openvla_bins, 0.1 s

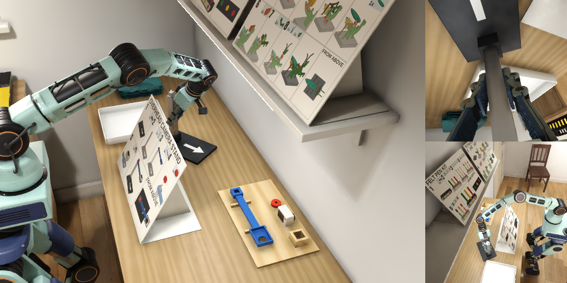R -148 -86 1700, -44 52 73, -57 47 -67, 24. Base. Camera 1788, 0 -81 -58

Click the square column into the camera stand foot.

128 129 130 128 128 128 0 128 128 128
